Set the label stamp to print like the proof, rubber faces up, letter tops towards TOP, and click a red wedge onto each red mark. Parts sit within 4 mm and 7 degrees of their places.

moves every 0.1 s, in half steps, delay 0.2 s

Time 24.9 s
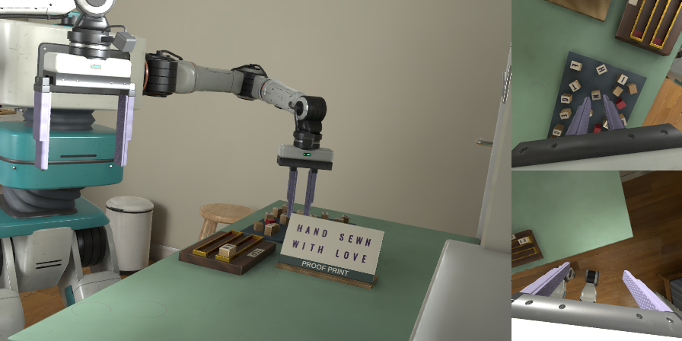C510 R432547502500600500426500432128e361490479 L534590625500600500400500492030e495513689

L500524500500498500500
hold
L500504500
hold
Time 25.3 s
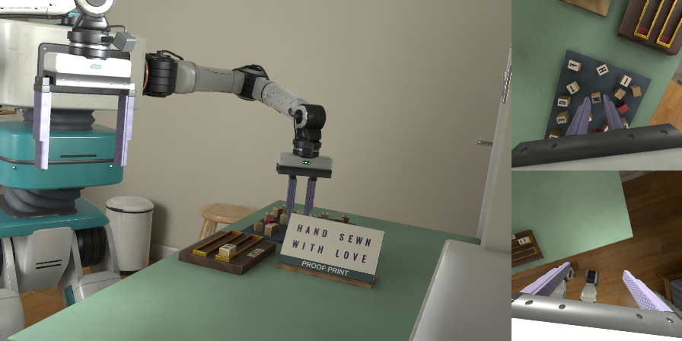C510 R432547502500600500427500432128e361490479 L534595625500600500400500491030e496513688

L500500500500500500470
L500502500
hold
hold
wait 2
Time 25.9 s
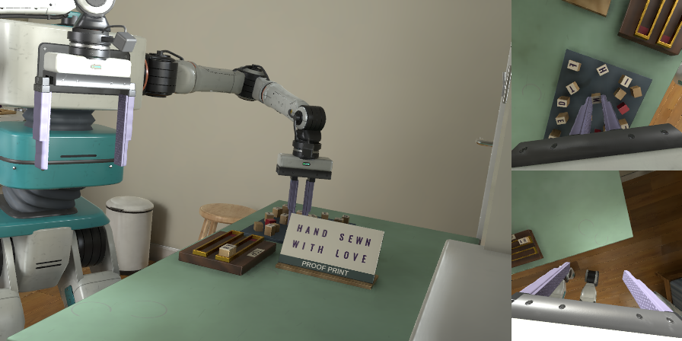C510 R432547502500600500426500432128e361490479 L534595625500600500400500491021e496513688

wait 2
L500488500
L500474500
L500460500
L496450495500502500500
L486448478500506500500
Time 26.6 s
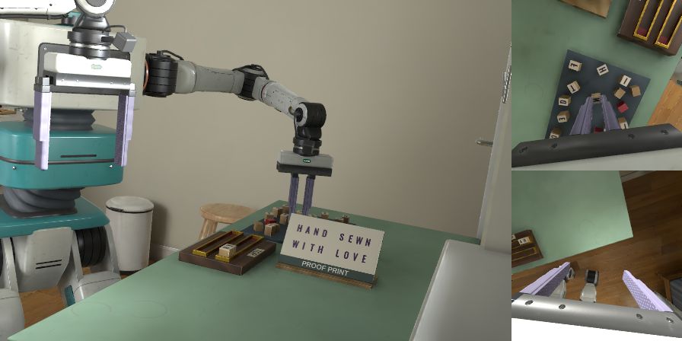C510 R432547502500600500426500432128e361490479 L534591625500600500400500491021e495513689

L476454457502510501500
L459470424502516501500
L444486400500520500500
Re500498500 L436496387499524502500e555486426
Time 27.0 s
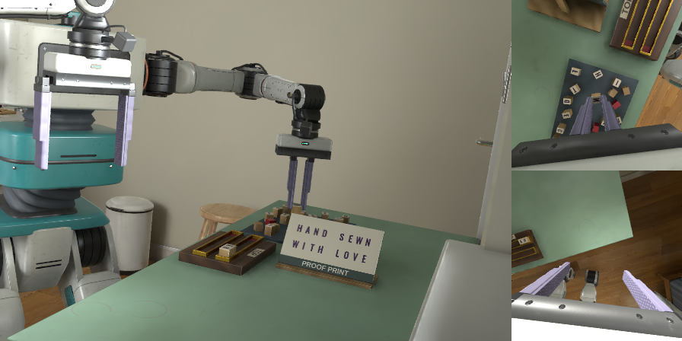C510 R432547502500600500426500432128e361490479 L530581618500600500400500496021e499513685

L434498383499524502500
L433498380499524502500
L431502381499526502500
L434502383497524501500
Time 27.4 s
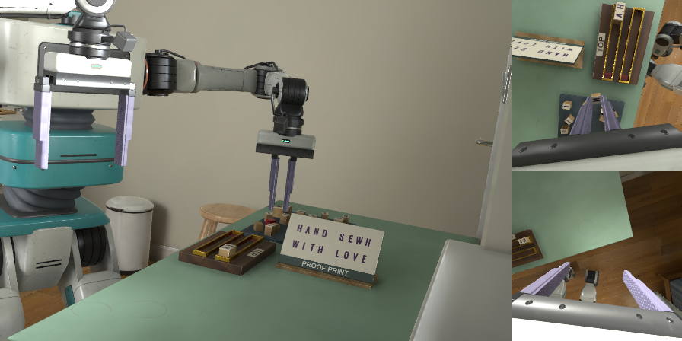C510 R432547502500600500427500432128e361489479 L516579593500600501401500514021e512510664

L438504388497524501500e524490381
L447508407497520501500
L460510430498514499500
L478512461500508500500
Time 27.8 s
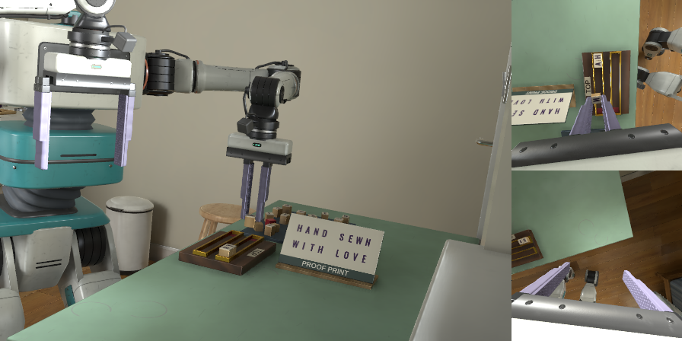C510 R432547502500600500427500432128e361489479 L502580568500600501406500533021e517508639

L493512486499504502500
L499514497
L500512500
L500508500
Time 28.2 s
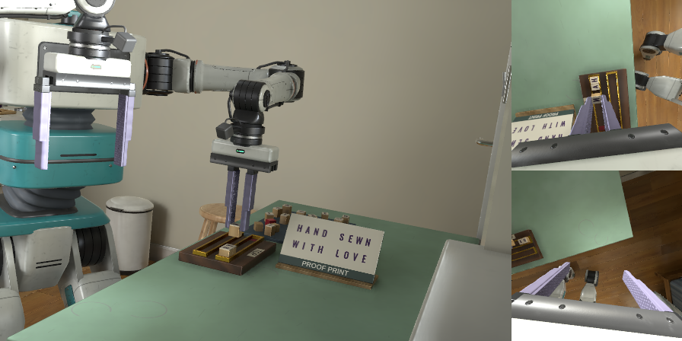C510 R432547502500600500427500432128e361489479 L497583561500600500407500538021e518509633

L500506500
hold
hold
hold
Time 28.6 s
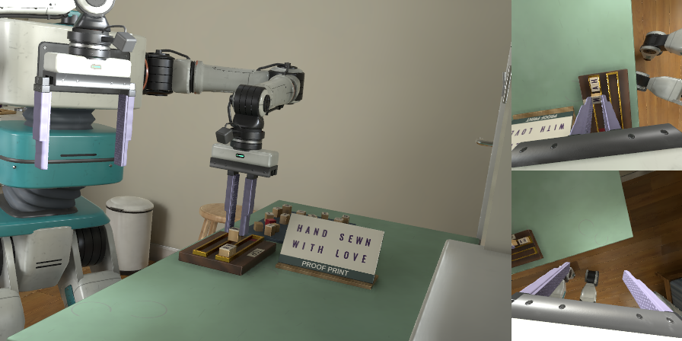C510 R432547502500600500426500432128e361489479 L497585561500600500407500538021e518510633

L500506500
L499516502
L500522500
L501522498
L499520497
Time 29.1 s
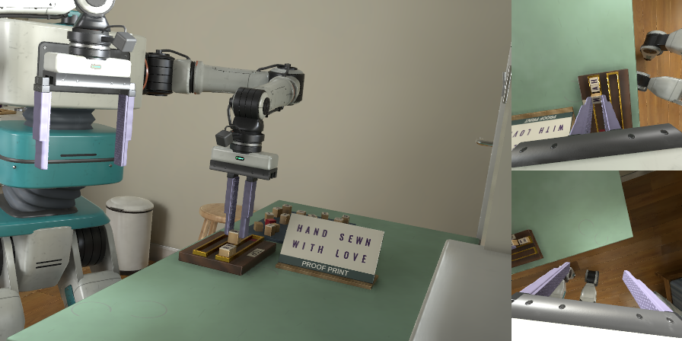C510 R432547502500600500426500432128e361489479 L497587561500600500407500538021e518511633

L499518497
L499514497498498499500
L499510497
hold
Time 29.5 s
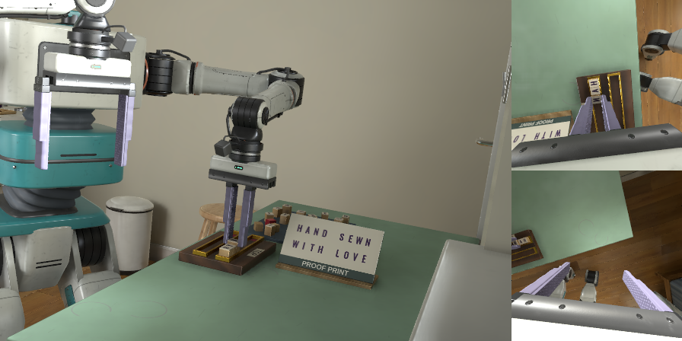C510 R432547502500600500426500432128e361489479 L497591560500600500407500538021e518513632

L500502500
hold
hold
L500500500500500500510
L500500500500500500509
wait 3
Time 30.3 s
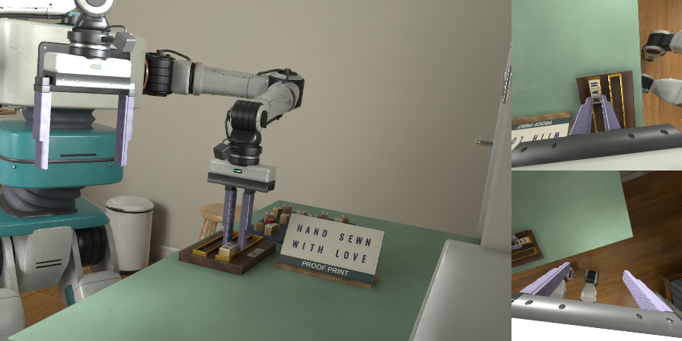C510 R432547502500600500426500432128e361489479 L497592560500600500407500537021e518513632

hold
L500492500
L500478500
L502466501500498500500
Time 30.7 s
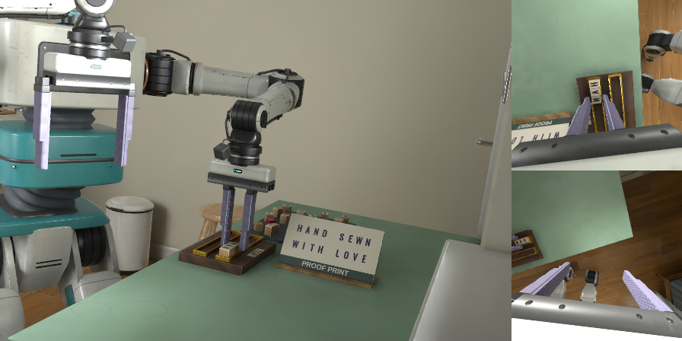C510 R432547502500600500426500432128e361489479 L497592560500600500407500537030e518513632

L504458505500492500500
L511464519500476500500
L521482536500454500500
L533496551502434501500e496490555
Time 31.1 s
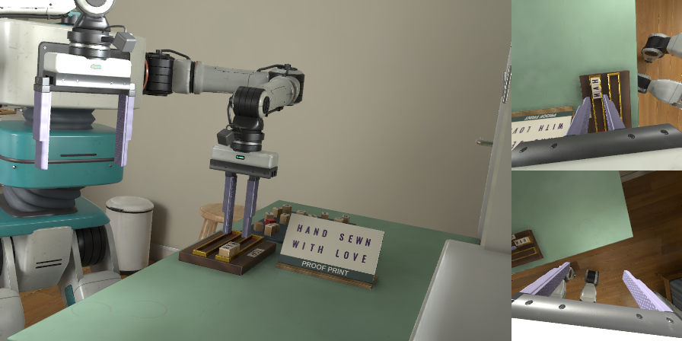C510 R432547502500600500426500432128e361489479 L498584562500600499404500529030e518510635

L541500561502418501500e494494570
L545500566500410500500
L548500568500408500500
L548500568500408500500
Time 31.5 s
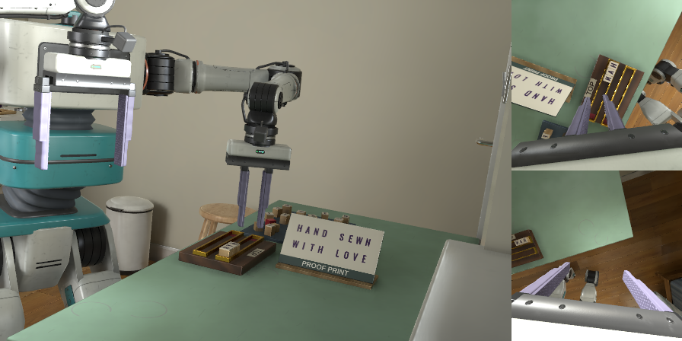C510 R432547502500600500426500432128e361489479 L507583575500600499405500470030e516509650

L547500566503410499500
L550500562503410499500
L552502562500408500500
L554502563500408500500
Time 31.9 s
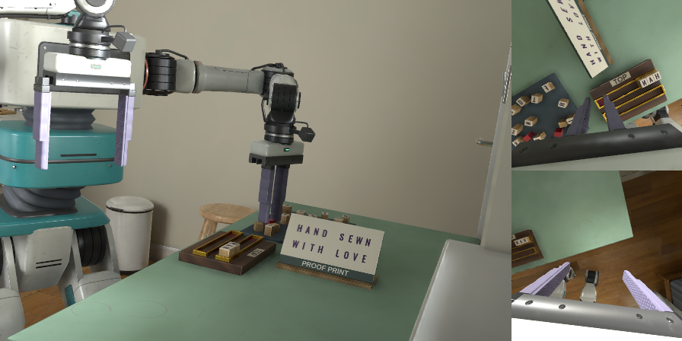C510 R432547502500600500426500432128e361489479 L518583589500600500447500415030e512511664

L555500561500408500500
L557500558501408498500
L559500556503410499500
L560500555500410500500
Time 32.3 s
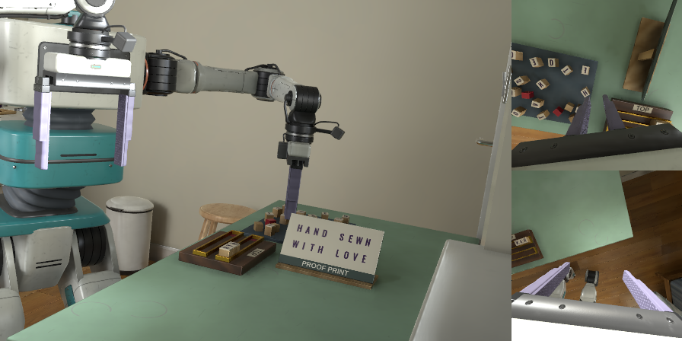C510 R432547502500600500426500432128e361489479 L530583603500600499515499401030e507512675

L561500553500408500500
L561500553500408500500
L561504553501412498500
L555508547501422498500
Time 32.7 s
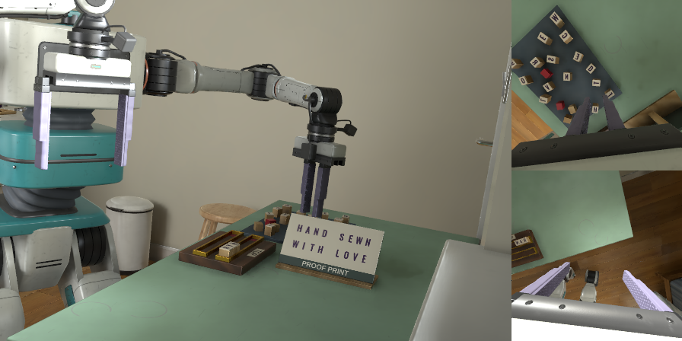C510 R432547502500600500426500432128e361489479 L544583615499600499575500434030e504512679

L544512535501438498500
L529514522500458500500
L514516512500480500500
L504516505501494498500
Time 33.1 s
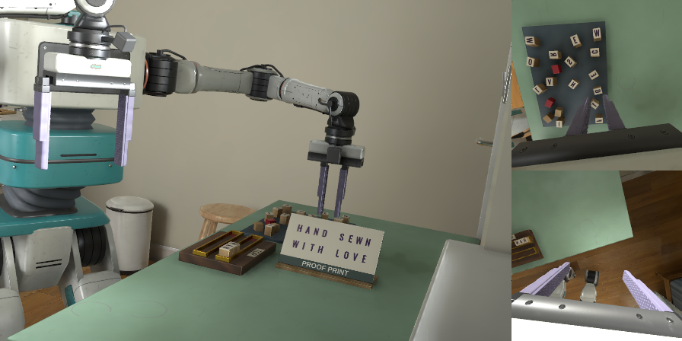C510 R432547502500600500426500432128e361489479 L553586623500600499597500477030e504513679

L500516500
L500512500
L500508500
L500506500500500500500
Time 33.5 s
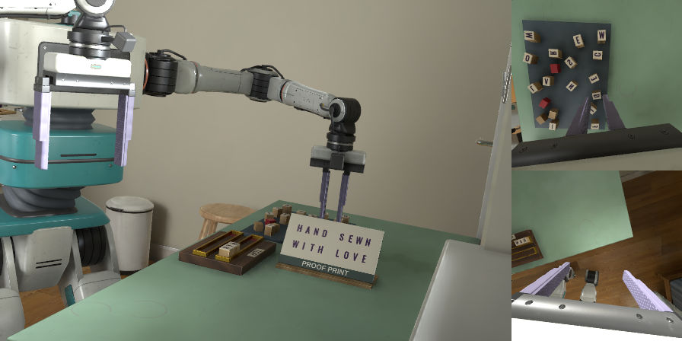C510 R432547502500600500426500432128e361489479 L554589624500600500598500480030e504513679

hold
hold
hold
L501508498
L499518497500498500500
